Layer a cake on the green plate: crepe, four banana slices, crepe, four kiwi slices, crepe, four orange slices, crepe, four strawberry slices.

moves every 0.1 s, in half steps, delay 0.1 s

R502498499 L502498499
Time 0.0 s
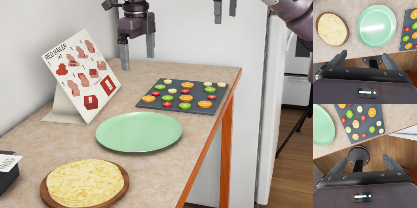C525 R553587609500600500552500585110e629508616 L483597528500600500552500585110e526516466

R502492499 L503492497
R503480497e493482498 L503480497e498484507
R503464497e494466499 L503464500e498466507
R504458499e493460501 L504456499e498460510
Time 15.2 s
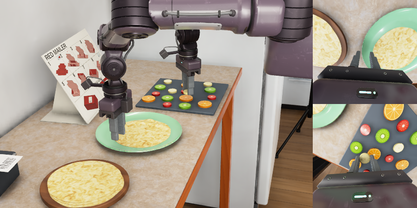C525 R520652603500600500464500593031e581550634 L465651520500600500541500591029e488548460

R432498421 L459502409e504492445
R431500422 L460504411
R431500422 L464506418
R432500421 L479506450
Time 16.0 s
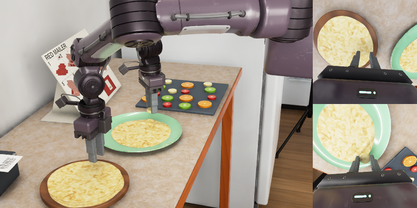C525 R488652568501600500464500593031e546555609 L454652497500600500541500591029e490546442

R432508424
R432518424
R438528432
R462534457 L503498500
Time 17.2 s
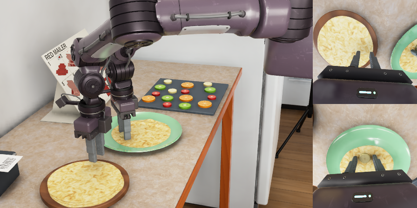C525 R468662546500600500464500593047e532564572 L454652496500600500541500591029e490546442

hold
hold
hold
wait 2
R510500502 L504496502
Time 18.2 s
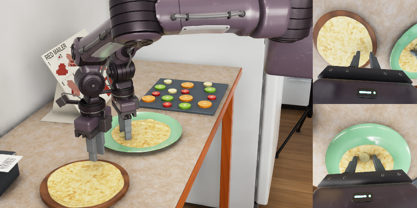C525 R469662546500600500464500593047e533564573 L454652497500600500541500591029e490546442

R512476508e499482514
R521458522e502468543
R539460551500498500500
R561470574500494500500
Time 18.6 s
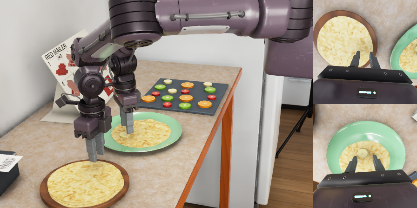C525 R471657550500600500464500593047e533560579 L454652497500600500541500591029e490546442

R568480586500492500500
R570488585500492500500
R569492583499492498500e548482580
R567494582499492498500
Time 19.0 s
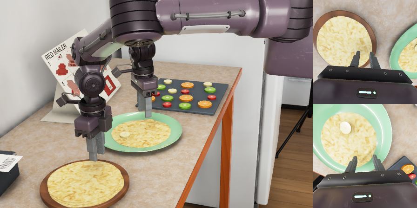C525 R485653569499600500458500591047e542556603 L454652497500600500541500591029e490546442

R569496583500492500500
R568496586502492499500
R568498586502492499500
R567498585500492500500e568486551
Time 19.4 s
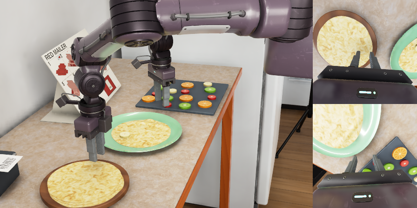C525 R500652588500600500453500588047e556552620 L454652497500600500541500591029e490546442

R567498585500492500500
R567498585500492500500
R567500585500494500500
R567500585499494498500
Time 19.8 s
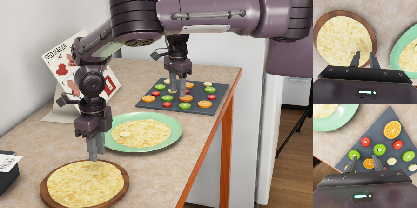C525 R514652607499600500447500585047e574550631 L454652497500600500541500591029e490546442

R569500583499492498500
R569500583502492499500e568490516
R566500583503492500500
R566500583500492500500
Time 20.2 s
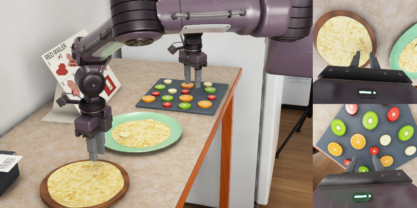C525 R529652626500600500443500582047e592549637 L454652497500600500541500591029e490546442

R566502583500494500500
R563504580502494499500
R547510557
R528512531500498500500
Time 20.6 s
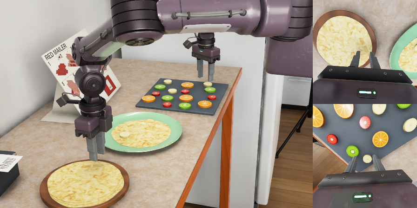C525 R542654645500600500439500579047e606549638 L454652497500600500541500591029e490546442

R513506513
R504500502
hold
hold
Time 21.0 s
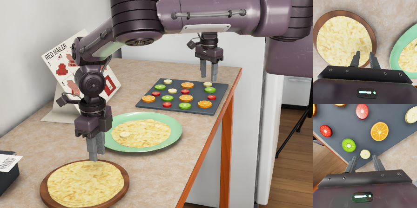C525 R544655648500600500438500578047e609550638 L454652497500600500541500591029e490546442

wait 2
R499498496
R498498494
R498496494
hold
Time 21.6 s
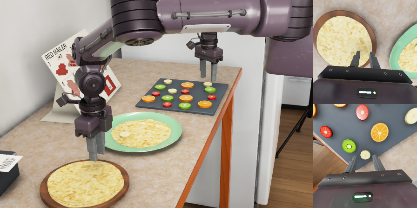C525 R544655647500600500438500579047e609550638 L454652497500600500541500591029e490546442

hold
hold
R502524499
R500544500501500502484
R502532499
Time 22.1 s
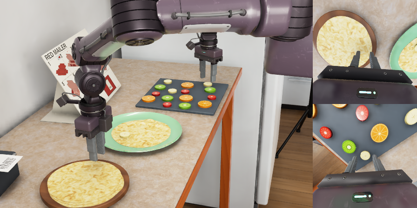C525 R544657647500600500438500579047e608550638 L454652497500600500541500591029e490546442

R500508497
R500498497500500500500
hold
R503498497500500500497
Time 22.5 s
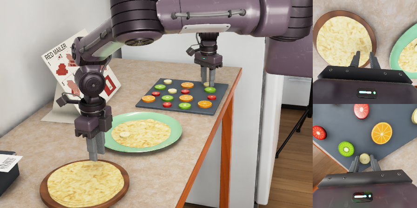C525 R544662647500600500438500579032e606551638 L454652497500600500541500591029e490546442

hold
hold
R499494496
R495476488
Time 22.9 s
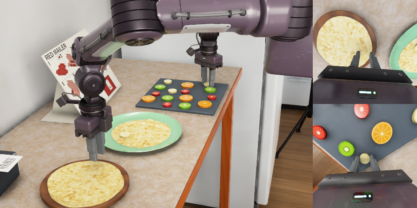C525 R544662647500600500438500579030e606551638 L454652497500600500541500591029e490546442

R489458478e496484501 Le499502506
R472458448500504500500
R455468420500506500500
R448480408502508499500
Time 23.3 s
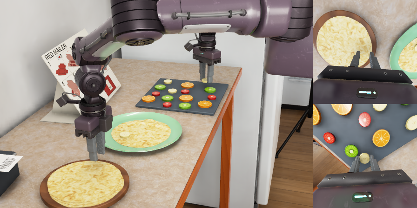C525 R540655641500600500439500579030e606549638 L454652497500600500541500591029e490546442

R445488405502508499500
R447492404500508500500e424496490
R448494406498508501500e419494484
R448496406498508501500 L503498497
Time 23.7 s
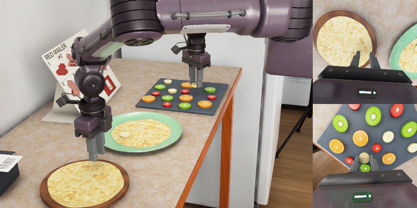C525 R529652621500600501444500583030e592549637 L454652497500600500541500591029e490546442

R448496406500508500500
R448496406500508500500
R445498405500506500500
R448500406500506500500e413510455
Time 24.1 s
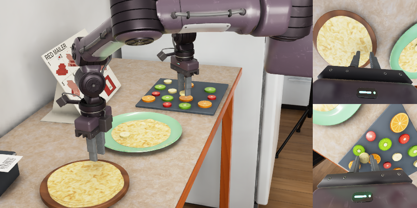C525 R517651600500600500449500586030e575550632 L454652497500600500541500591029e490546442

R448498406498508501500e417508449
R448498408498508501500e423510444
R448500408500508500500e422512434
R449504407500508500500e425518427
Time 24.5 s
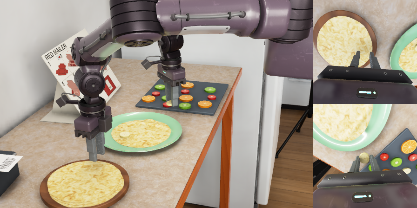C525 R505651579500600500454500589030e557551621 L454652497500600500541500591029e490546442

R448504406500508500500e435518424
R448504408498508501500e438518419
R448508408500506503500e447514414
R450518411501506502500
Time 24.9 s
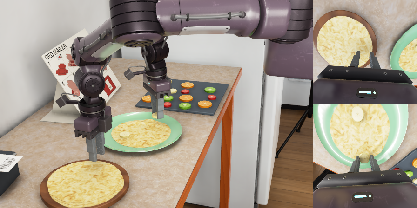C525 R493653558501600500460500592030e543555604 L454652497500600500541500591029e490546442

R455528418500508500500
R472536448
R488538479500500503518
R499522498
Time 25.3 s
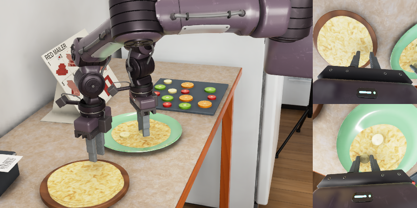C525 R483659540501600500464500593030e534560585 L454652497500600500540500591029e490546442

R503504503
hold
hold
hold
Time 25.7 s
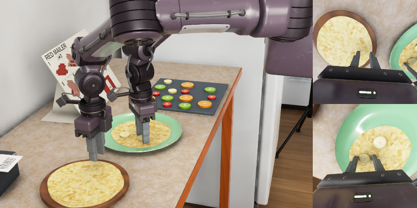C525 R483662540500600500464500593048e534562583 L454652497500600500541500591029e490546442

hold
hold
hold
hold
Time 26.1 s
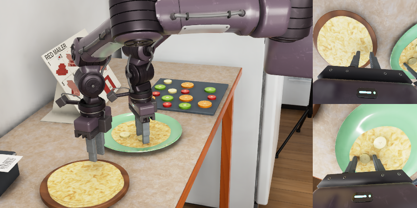C525 R483662540500600500464500593048e534562583 L454652497500600500540500591029e490546442

hold
R505500503
hold
hold
R503498503
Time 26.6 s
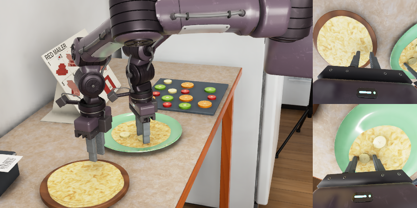C525 R483662540500600500464500593048e535562584 L454652497500600500541500591029e490546442

hold
R504496502
R506480508
R508462519
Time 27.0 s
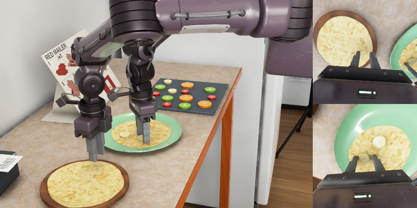C525 R483662540500600500464500593048e535562584 L454652497500600500541500591029e490546442

R512460549
R518468581
R522478599e532476570
R523486600
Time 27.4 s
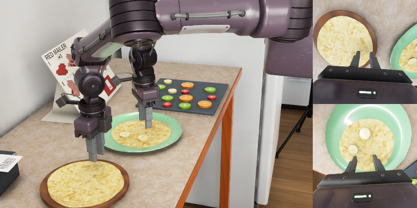C525 R485654553499600500464500593048e538558595 L454652497500600500541500591029e490546442

R523492600
R522494599
R522496599
R523496600e536486543
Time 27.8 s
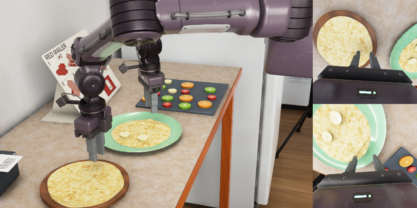C525 R489652576500600500464500593048e547554610 L454652497500600500541500591029e490546442

R523496600
R523496600
R523498600
R523500600
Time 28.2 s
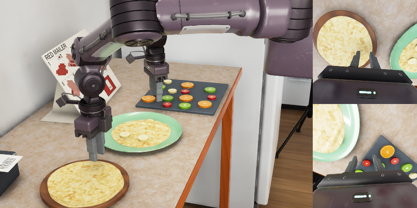C525 R493652598500600500464500593048e556551620 L454652497500600500541500591029e490546442

R522500599
R522498599e521492516
R522498599
R521498597
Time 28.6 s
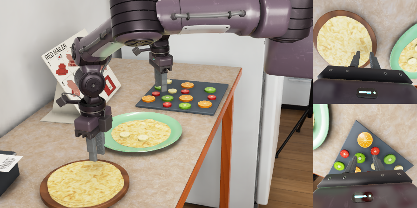C525 R498652621500600500464500593048e564550626 L454652497500600500541500591029e490546442

R522500599
R522502599
R523504597
R521504594
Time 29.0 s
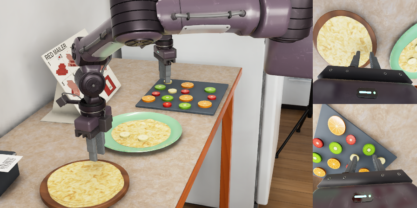C525 R502653643500600500464500593048e568551628 L454652497500600500541500591029e490546442

R516506573
R511510545
R507508521
hold
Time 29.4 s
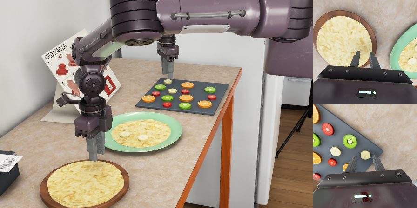C525 R504655658500600500464500593048e566554627 L454652497500600500541500591029e490546442

hold
hold
hold
R503498495
R502498493
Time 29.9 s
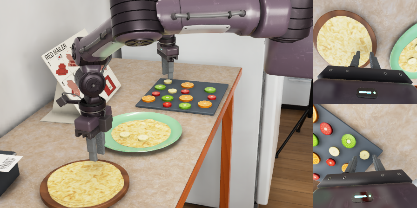C525 R504655658500600500464500593048e566554627 L454652497500600500541500591029e490546442

hold
R503498495
hold
hold
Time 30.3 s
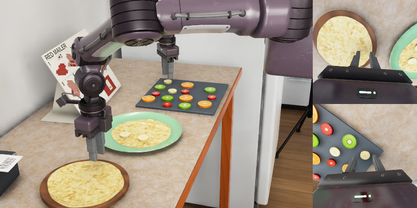C525 R504655658500600500464500593048e566554627 L454652497500600500541500591029e490546442

R503522497
R503542497500500500484
R502530496
hold
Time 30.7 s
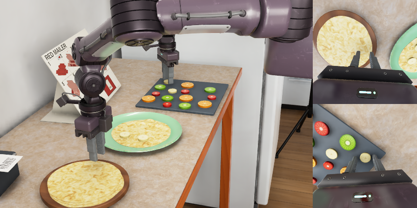C525 R504661658500600500464500593048e565557626 L454652497500600500541500591029e490546442

R503498497
hold
R503498497500500500497
hold
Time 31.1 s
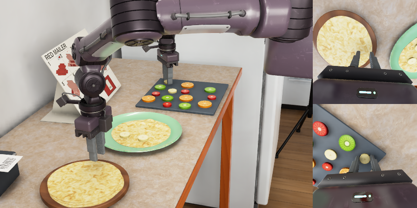C525 R504661658500600500464500593030e565558626 L454652497500600500541500591029e490546442

hold
R505494496
R501476489e494482499
R495456475
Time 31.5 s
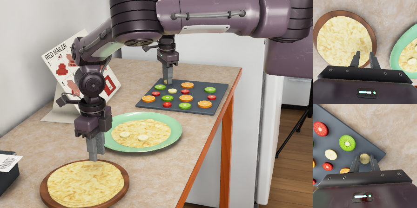C525 R504661657500600500464500593030e564558626 L454652497500600500541500591029e490546442

R484456443
R476468411
R470478395
R469488393
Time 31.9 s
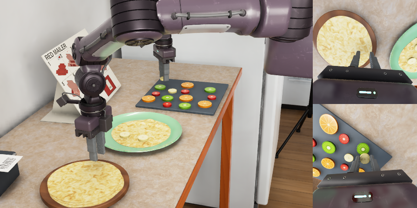C525 R500653643500600500464500593030e566551627 L454652497500600500541500591029e490546442

R468492392
R469494393e460498473
R469496393
R469496393
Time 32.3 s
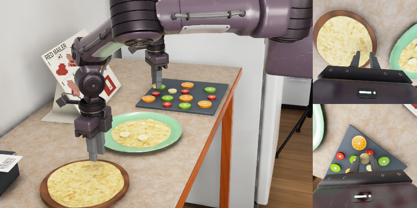C525 R492651619500600500464500593030e562551624 L454652497500600500541500591029e490546442

R469500393
R469500396
R469502396e445510446
R469502396e445506439
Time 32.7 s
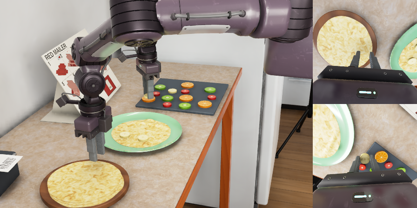C525 R485652596500600500464500593030e552552616 L454652497500600500541500591029e490546442

R469504393
R470508395
R471518399
R473530408
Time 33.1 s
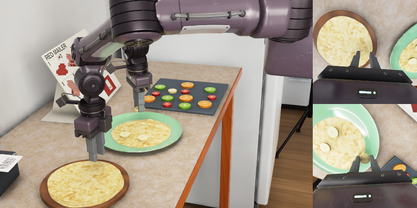C525 R478653572500600500464500593030e542555603 L454652497500600500541500591029e490546442

R484538440
R495538475500500500518
R502524499
hold
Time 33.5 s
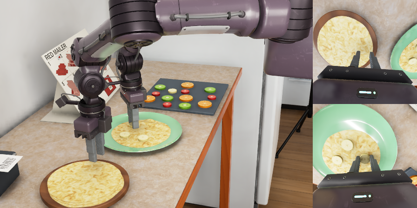C525 R475662561501600500464500593030e536561589 L454652497500600500541500591029e490546442

R504498502
hold
hold
hold
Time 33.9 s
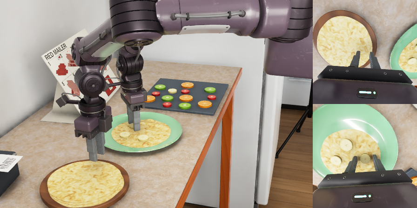C525 R475662561500600500464500593048e536562589 L454652497500600500541500591029e490546442

hold
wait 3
R504498502
R504498505
hold
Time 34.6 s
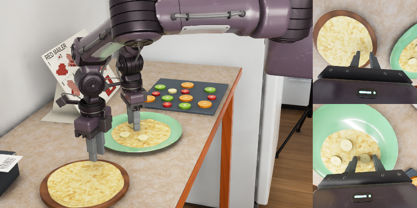C525 R475662561500600500464500593048e536562589 L454652497500600500541500591029e490546442

hold
hold
R508476509
R514454520
R529456551e523468553
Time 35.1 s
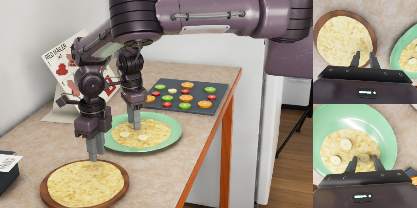C525 R475660562500600500464500593048e537561591 L454652497500600500541500591029e490546442

R545468582e537472573
R552480597e547478576
R551490600
R550494599
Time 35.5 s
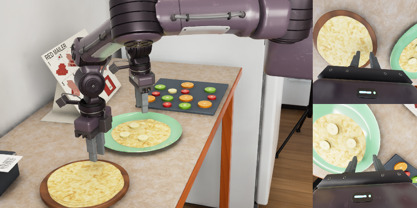C525 R483653578500600500464500593048e545554607 L454652497500600500541500591029e490546442

R552496597
R552498597
R552498597e551492543
R550498599e552486535
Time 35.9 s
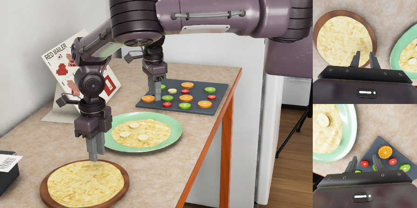C525 R493652600500600500464500593048e558552621 L454652497500600500541500591029e490546442

R550500599
R550504599
R547506591
R536512566
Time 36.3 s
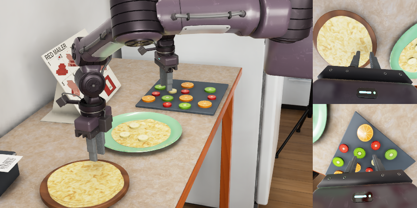C525 R503652622500600500464500593048e570550629 L454652497500600500541500591029e490546442

R523514538
R510508515
hold
hold
